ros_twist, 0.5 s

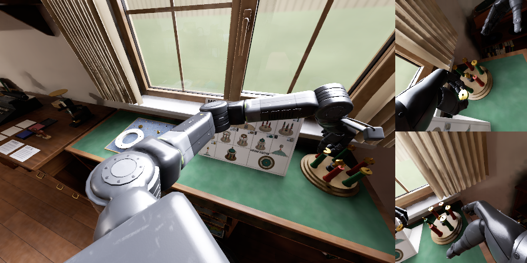R 628 -198 198, 1 80 -60, 100 -4 -4, 96, tips 15 -12 123, 21 106 124, 4 106 125, -13 107 122, -28 104 102. L 601 48 198, -1 -3 -100, -90 44 0, 20, tips 14 -28 124, 24 -63 126, 6 -63 125, -10 -43 56, -22 -42 51. Base. Head 54 41. Camera 73 67 584, 41 61 -68, 80 -59 -5

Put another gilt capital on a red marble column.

right_twist: {linear: {x: 0.000, y: -0.001, z: 0.000}, angular: {x: 0.00, y: 0.00, z: 0.00}}
right_gripper: {position: 0.096}
right_thumb: {thumb_x: 0.000, thumb_y: 0.000, thumb_z: 0.000}
right_index: {index_x: 0.000, index_y: 0.000, index_z: 0.000}
right_middle: {middle_x: 0.000, middle_y: 0.000, middle_z: 0.000}
right_ring: {ring_x: 0.000, ring_y: 0.000, ring_z: 0.000}
right_little: {little_x: 0.000, little_y: 0.000, little_z: 0.000}
left_twist: {linear: {x: 0.079, y: -0.122, z: -0.046}, angular: {x: 0.01, y: 0.00, z: -0.01}}
left_gripper: {position: 0.005}
left_thumb: {thumb_x: 0.000, thumb_y: 0.000, thumb_z: 0.000}
left_index: {index_x: 0.000, index_y: 0.000, index_z: 0.000}
left_middle: {middle_x: 0.000, middle_y: 0.000, middle_z: 0.000}
left_ring: {ring_x: 0.000, ring_y: 0.000, ring_z: 0.000}
left_little: {little_x: 0.000, little_y: 0.000, little_z: 0.000}
cmd_vel: {linear: {x: 0.000, y: 0.000}, angular: {z: 0.000}}
head: {pan: 0.00, tilt: 0.00}
